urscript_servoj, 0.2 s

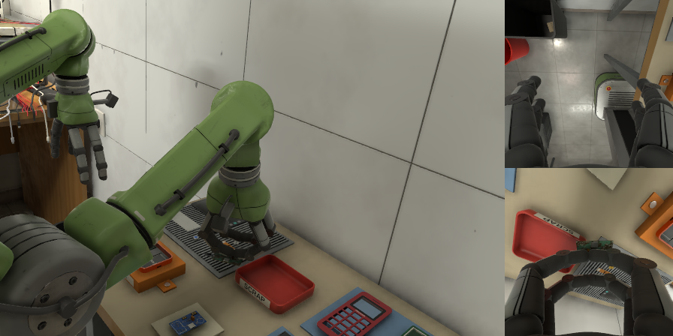R joints -11 -11 55 72 136 133 22, 520 -92 798, 18 11 -98, -53 85 0, 0, tips 18 -7 130, 18 7 131, -18 5 130, -18 -6 129. L joints 17 -37 91 57 58 -145 131, 421 299 826, 0 0 -100, 0 -100 0, 126, tips 18 74 147, 18 -74 147, -18 -74 147, -18 74 147. Torso joints 616. Base. Camera 103 -520 1205, 65 65 -40, 73 -67 10
servoj([-0.1943, -0.1897, 0.9616, 1.2587, 2.3674, 2.3126, 0.3801]) # right
rq_move(255) # right
set_thumb([0.018, -0.007, 0.130]) # right
set_index([0.018, 0.007, 0.131]) # right
set_middle([-0.018, 0.005, 0.130]) # right
set_ring([-0.018, -0.006, 0.129]) # right
servoj([0.2897, -0.6417, 1.5927, 0.9984, 1.0121, -2.5355, 2.2937]) # left
rq_move(0) # left
set_thumb([0.018, 0.074, 0.147]) # left
set_index([0.018, -0.074, 0.147]) # left
set_middle([-0.018, -0.074, 0.147]) # left
set_ring([-0.018, 0.074, 0.147]) # left
set_torso([0.616])
set_base([0.000, 0.000, 0.0000])

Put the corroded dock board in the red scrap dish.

servoj([-0.1289, -0.0858, 0.8836, 1.2297, 2.3229, 2.2891, 0.6579]) # right
set_thumb([0.018, 0.004, 0.123]) # right
set_index([0.018, -0.010, 0.119]) # right
set_middle([-0.018, -0.010, 0.120]) # right
set_ring([-0.018, 0.009, 0.119]) # right
servoj([0.2895, -0.6410, 1.5927, 0.9974, 1.0120, -2.5359, 2.2940]) # left
set_base([0.000, 0.000, 0.0001])
